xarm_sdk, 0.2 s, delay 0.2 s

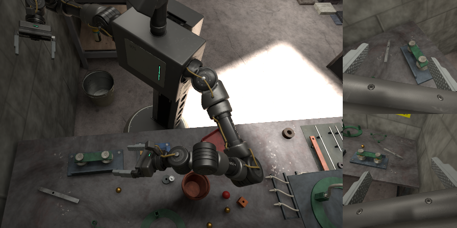R 402 -335 365, 69 64 -34, 72 -56 41, 110. L 499 204 295, 45 -80 -41, -87 -28 -41, 110. Base. Camera 631 423 1080, -43 -22 -88, -59 80 9
right.set_servo_cartesian([402.4, -334.8, 364.5, 130.0, -57.8, 97.7])
right.set_gripper_position(850)
left.set_servo_cartesian([499.3, 204.0, 294.5, -134.9, -54.9, -111.6])
left.set_gripper_position(850)
base.move(0.0, 0.0, 0.0)

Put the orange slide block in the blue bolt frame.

right.set_servo_cartesian([402.6, -333.8, 364.5, 130.0, -57.7, 97.7])
left.set_servo_cartesian([498.8, 204.3, 294.6, -134.8, -54.9, -111.7])
base.move(0.0, 0.0, 13.5)
